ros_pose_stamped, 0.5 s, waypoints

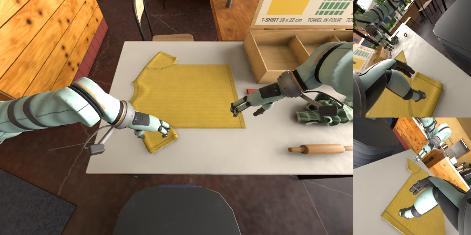R 418 -214 854, 0 0 -100, 2 100 0, 50, tips 13 7 105, 18 70 106, 3 71 105. L 356 69 829, 0 0 -100, -13 99 0, 51, tips 13 -7 105, 18 -71 106, 4 -70 105. Base. Head 0 46. Camera 217 -1 1212, 46 0 -89, 0 -100 0
right_pose: {position: {x: 0.4176, y: -0.2144, z: 0.8537}, orientation: {x: 0.009, y: 1.000, z: 0.000, w: 0.000}}
right_gripper: {position: 0.0503}
right_thumb: {thumb_x: 0.0128, thumb_y: 0.0074, thumb_z: 0.1046}
right_index: {index_x: 0.0176, index_y: 0.0701, index_z: 0.1056}
right_middle: {middle_x: 0.0035, middle_y: 0.0706, middle_z: 0.1053}
left_pose: {position: {x: 0.3556, y: 0.0693, z: 0.8294}, orientation: {x: 0.065, y: -0.998, z: 0.001, w: 0.001}}
left_gripper: {position: 0.0507}
left_thumb: {thumb_x: 0.0129, thumb_y: -0.0072, thumb_z: 0.1046}
left_index: {index_x: 0.0177, index_y: -0.0705, index_z: 0.1056}
left_middle: {middle_x: 0.0035, middle_y: -0.0705, middle_z: 0.1053}
base: {forward: 0.0000, left: 0.0000, turn_left: 0.000}
head: {pan: -0.001, tilt: 0.800}

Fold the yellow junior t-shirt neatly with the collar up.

right_pose: {position: {x: 0.4169, y: -0.2144, z: 0.8028}, orientation: {x: 0.009, y: 1.000, z: -0.001, w: 0.001}}
right_gripper: {position: 0.0362}
right_thumb: {thumb_x: 0.0128, thumb_y: 0.0164, thumb_z: 0.1037}
right_index: {index_x: 0.0176, index_y: 0.0637, index_z: 0.1056}
right_middle: {middle_x: 0.0035, middle_y: 0.0653, middle_z: 0.1043}
left_pose: {position: {x: 0.3498, y: 0.0693, z: 0.7974}, orientation: {x: 0.087, y: -0.996, z: -0.003, w: 0.003}}
left_gripper: {position: 0.0376}
left_thumb: {thumb_x: 0.0128, thumb_y: -0.0152, thumb_z: 0.1047}
left_index: {index_x: 0.0177, index_y: -0.0639, index_z: 0.1056}
left_middle: {middle_x: 0.0036, middle_y: -0.0662, middle_z: 0.1053}
base: {forward: 0.0000, left: 0.0002, turn_left: 0.000}
